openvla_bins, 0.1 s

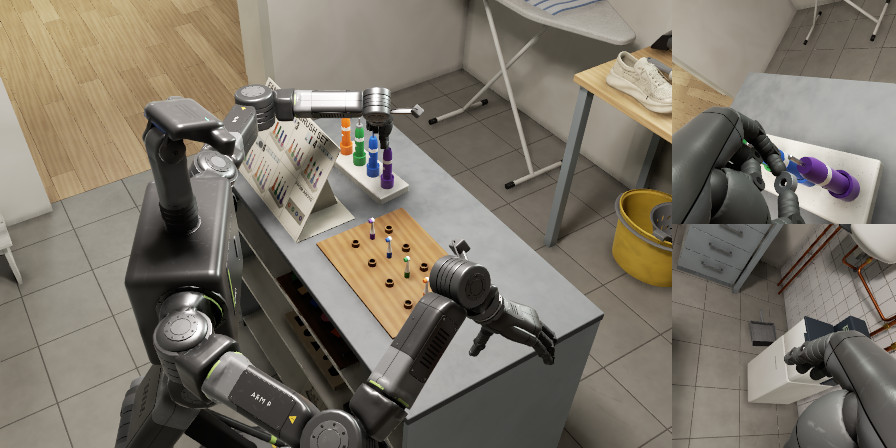R 297 214 1240, 3 74 68, 100 -5 1, 96, tips 15 -12 123, 21 106 124, 4 106 125, -13 107 122, -28 104 102. L 134 -222 1992, 2 73 68, -14 67 -73, 5, tips 18 -32 106, 18 -60 108, 7 -44 65, -10 -42 57, -22 -41 52. Base. Camera 1398, -3 -73 -68

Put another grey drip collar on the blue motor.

128 128 128 128 128 128 255 128 128 128 128 128 128 128 128 128 128 128 128 128 128 128 123 115 137 128 130 130 0 128 128 128 128 128 128 128 128 128 128 128 128 128 128 128 128 128 128
